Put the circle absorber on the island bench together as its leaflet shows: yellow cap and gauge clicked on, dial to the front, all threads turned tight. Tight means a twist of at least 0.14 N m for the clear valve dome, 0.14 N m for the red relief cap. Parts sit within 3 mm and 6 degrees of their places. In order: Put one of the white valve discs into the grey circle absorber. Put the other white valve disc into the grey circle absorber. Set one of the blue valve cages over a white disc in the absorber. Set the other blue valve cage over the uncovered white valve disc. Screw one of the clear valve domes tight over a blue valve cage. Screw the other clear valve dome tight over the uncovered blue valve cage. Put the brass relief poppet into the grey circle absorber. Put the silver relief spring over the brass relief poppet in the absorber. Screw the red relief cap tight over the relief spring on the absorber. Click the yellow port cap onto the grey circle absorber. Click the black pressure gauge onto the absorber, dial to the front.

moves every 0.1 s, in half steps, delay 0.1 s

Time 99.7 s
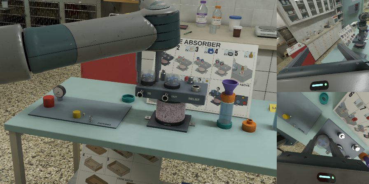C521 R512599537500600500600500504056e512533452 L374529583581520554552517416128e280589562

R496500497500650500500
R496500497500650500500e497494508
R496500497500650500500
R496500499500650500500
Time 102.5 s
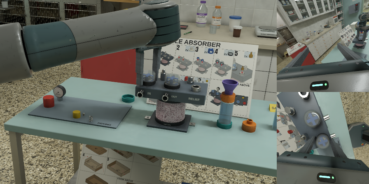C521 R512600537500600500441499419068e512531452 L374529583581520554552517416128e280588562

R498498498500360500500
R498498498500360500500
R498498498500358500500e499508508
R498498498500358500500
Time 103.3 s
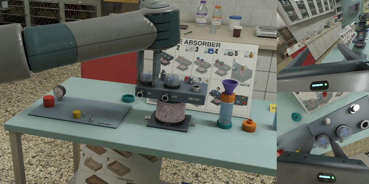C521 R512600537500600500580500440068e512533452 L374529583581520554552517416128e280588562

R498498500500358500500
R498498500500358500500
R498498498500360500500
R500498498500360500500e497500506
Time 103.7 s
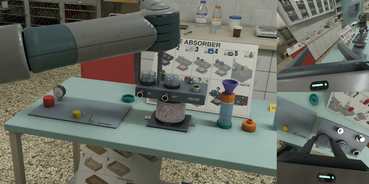C521 R512600538500600500599500513068e513534452 L374529583581520554552517416128e280588562

R500498498500358500500
R498496498500358500500
R498496500500358500500
R498498498500358500500
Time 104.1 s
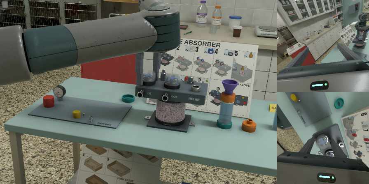C521 R512600538500600500561500579068e513534452 L374529583581520554552517416128e280588563

R498498498500358500500
R498498498500358500500
R498498500500360500500e498504510
R498498500500372500500
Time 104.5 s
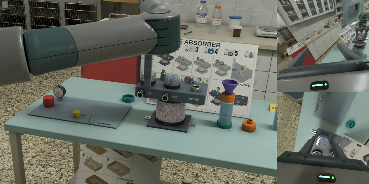C521 R512600537500600500488500599068e513536452 L374529583581520554552517416128e280588562

R498498500500390500500
R496498497500424500500
hold
hold
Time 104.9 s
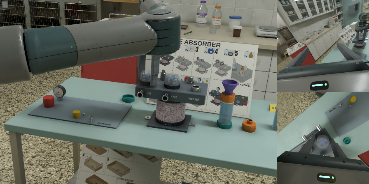C521 R512600537500600500443500582068e513536452 L374529583581520554552517416128e280588562

R498498498500494500482
hold
R498498500500500500500
hold
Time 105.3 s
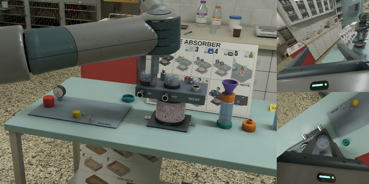C521 R512600537500600500441500580056e513536452 L374529583581520554552517416128e280588562

R498498500500508500500
R498498500500544500500
R498498500500586500500
R498498500500618500500e497496508
R498498500500634500500
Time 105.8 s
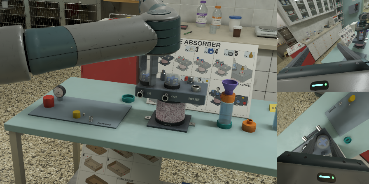C521 R512600537500600500464500593056e513536452 L374529583581520554552517416128e280589562

R498498500500640500500
R498498500500642500500
R498498500500642500500e496494510
R498498500500642500500
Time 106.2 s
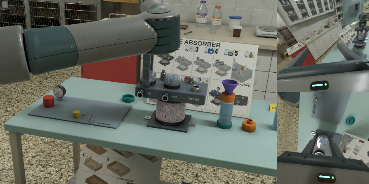C521 R512600537500600500529500596056e513536452 L374529583581520554552517416128e280589562

R498498500500642500500
R498498498500642500500
R498498498500642500500e497492508
R498498498500642500500
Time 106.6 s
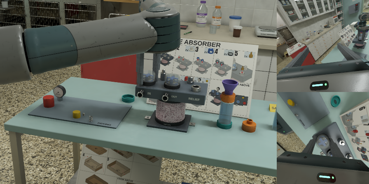C521 R512600538500600500592500538056e513534452 L374529583581520554552517416128e280588562

R498498498500642500500
R496498497500642500500
R496498497500644500500
R496498497500644500500e496492510
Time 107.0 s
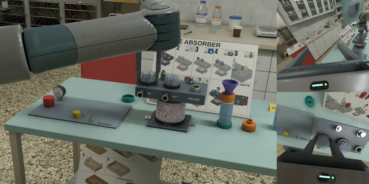C521 R512600538500600500593500462056e512533452 L374529583581520554552517416128e280588562

R496498497500642500500
R496498499500642500500
R496498499500642500500
R496498499500642500500
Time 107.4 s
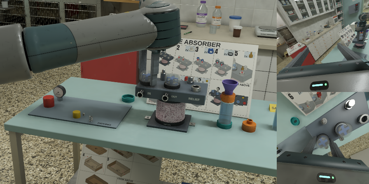C521 R512600537500600500539500408056e512532452 L374529583581520554552517416128e280588562

R496498499500642500500e496494512
R496498499500642500500
R496498499500642500500
R496498499500640500500
